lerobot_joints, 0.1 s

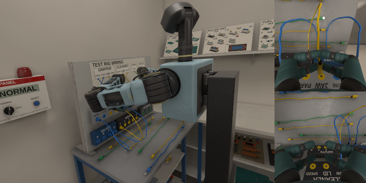R joints 70 53 -66 113 81 -101 -34, 444 -206 272, 1 1 -100, 0 100 1, 20, tips 19 -18 109, 19 18 109, -19 18 109, -19 -19 109. L joints 76 15 -77 87 77 -99 -20, 471 11 250, -1 1 -100, -1 100 1, 0, tips 19 5 107, 19 -5 107, -19 -11 107, -19 11 107. Torso joints 862. Base. Camera -187 670 602, 60 -77 -23, -80 -60 -8
{"right_j1.pos": 69.5, "right_j2.pos": 52.8, "right_j3.pos": -65.5, "right_j4.pos": 112.8, "right_j5.pos": 81.0, "right_j6.pos": -101.1, "right_j7.pos": -33.8, "right_grip.pos": 18, "right_thumb_x.pos": 18.6, "right_thumb_y.pos": -18.2, "right_thumb_z.pos": 109.2, "right_index_x.pos": 18.6, "right_index_y.pos": 18.0, "right_index_z.pos": 108.9, "right_middle_x.pos": -18.6, "right_middle_y.pos": 18.3, "right_middle_z.pos": 109.0, "right_ring_x.pos": -18.6, "right_ring_y.pos": -18.6, "right_ring_z.pos": 108.9, "left_j1.pos": 76.5, "left_j2.pos": 15.5, "left_j3.pos": -76.8, "left_j4.pos": 87.2, "left_j5.pos": 76.5, "left_j6.pos": -99.1, "left_j7.pos": -20.4, "left_grip.pos": 0, "left_thumb_x.pos": 18.6, "left_thumb_y.pos": 5.4, "left_thumb_z.pos": 106.7, "left_index_x.pos": 18.6, "left_index_y.pos": -5.3, "left_index_z.pos": 106.6, "left_middle_x.pos": -18.6, "left_middle_y.pos": -11.4, "left_middle_z.pos": 107.3, "left_ring_x.pos": -18.6, "left_ring_y.pos": 11.2, "left_ring_z.pos": 107.2, "t1.pos": 861.5, "forward.pos": 0.0, "left.pos": 0.0, "turn_left.pos": 0.0}

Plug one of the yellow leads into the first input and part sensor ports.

{"right_j1.pos": 69.0, "right_j2.pos": 56.4, "right_j3.pos": -64.7, "right_j4.pos": 113.9, "right_j5.pos": 82.2, "right_j6.pos": -101.3, "right_j7.pos": -36.1, "right_grip.pos": 18, "right_thumb_x.pos": 18.6, "right_thumb_y.pos": -18.8, "right_thumb_z.pos": 109.3, "right_index_x.pos": 18.6, "right_index_y.pos": 18.4, "right_index_z.pos": 109.0, "right_middle_x.pos": -18.6, "right_middle_y.pos": 18.6, "right_middle_z.pos": 108.8, "right_ring_x.pos": -18.6, "right_ring_y.pos": -18.4, "right_ring_z.pos": 108.7, "left_j1.pos": 76.4, "left_j2.pos": 4.8, "left_j3.pos": -78.6, "left_j4.pos": 72.9, "left_j5.pos": 73.7, "left_j6.pos": -95.4, "left_j7.pos": -23.7, "left_grip.pos": 0, "left_thumb_x.pos": 18.6, "left_thumb_y.pos": -4.8, "left_thumb_z.pos": 96.6, "left_index_x.pos": 18.6, "left_index_y.pos": 11.4, "left_index_z.pos": 90.7, "left_middle_x.pos": -18.6, "left_middle_y.pos": 7.5, "left_middle_z.pos": 90.8, "left_ring_x.pos": -18.6, "left_ring_y.pos": -6.8, "left_ring_z.pos": 90.3, "t1.pos": 861.5, "forward.pos": 0.1, "left.pos": 0.0, "turn_left.pos": 0.0}
